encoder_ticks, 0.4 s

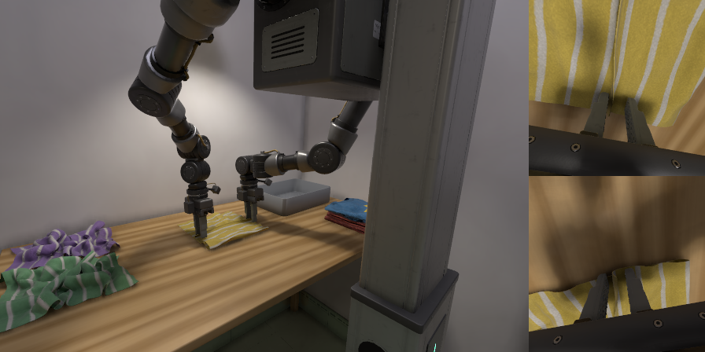R joints 18 -8 -18 66 14 -91 96, 481 -111 20, -11 0 -99, -99 0 11, 24. L joints 66 2 -123 58 -52 1 62, 481 106 20, -10 0 -99, -99 0 10, 24. Torso joints 945. Base. Camera -259 496 391, 72 -66 -21, -67 -74 2
2251,1957,1841,2798,2204,1009,3142,24,2797,2076,643,2712,1462,2057,2753,24,945,0,0,2048

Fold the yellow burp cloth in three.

2264,1953,1842,2780,2204,1029,3142,24,2799,2072,641,2689,1466,2063,2740,24,945,0,0,2048
